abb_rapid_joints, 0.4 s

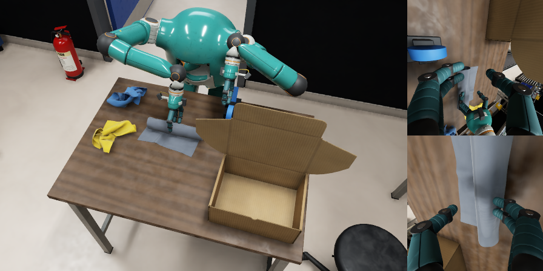R joints 140 44 -91 108 -91 78 97, 504 10 73, 37 -1 -93, -93 4 -37, 65, tips 0 -41 145, 12 40 147, -12 41 146. L joints 99 76 -18 144 -91 115 83, 422 213 192, 62 0 -78, 78 0 62, 40, tips 0 29 146, 12 -28 147, -12 -28 147. Torso joints 351. Base. Camera 1332 349 1184, -58 -14 -80, -25 97 1
T_ROB_R: MoveAbsJ [140.1,44.4,-91.4,107.9,-90.7,78.3,96.6], vmax, fine, tool0;
T_ROB_R: g_MoveTo 64.6;
T_ROB_R: Set_thumb [0.0,-41.4,145.3];
T_ROB_R: Set_index [11.5,39.9,146.6];
T_ROB_R: Set_middle [-11.5,40.8,146.3];
T_ROB_L: MoveAbsJ [99.3,75.9,-18.2,143.9,-91.3,115.0,83.0], vmax, fine, tool0;
T_ROB_L: g_MoveTo 39.6;
T_ROB_L: Set_thumb [0.0,28.8,145.7];
T_ROB_L: Set_index [11.5,-27.9,146.8];
T_ROB_L: Set_middle [-11.5,-28.0,146.7];
Set_torso [351.5];
Set_base [0.0,0.0,0.0];

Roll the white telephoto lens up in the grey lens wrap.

T_ROB_R: MoveAbsJ [140.5,44.2,-92.4,102.9,-89.3,77.3,91.9], vmax, fine, tool0;
T_ROB_R: g_MoveTo 64.0;
T_ROB_R: Set_thumb [0.0,-41.5,145.3];
T_ROB_R: Set_index [11.5,39.5,146.6];
T_ROB_R: Set_middle [-11.5,40.4,146.2];
T_ROB_L: MoveAbsJ [99.4,75.8,-18.2,143.9,-91.2,115.0,83.0], vmax, fine, tool0;
T_ROB_L: Set_thumb [0.0,28.4,145.7];
T_ROB_L: Set_index [11.5,-28.0,146.7];
T_ROB_L: Set_middle [-11.5,-28.1,146.6];
Set_base [0.0,0.1,0.0];
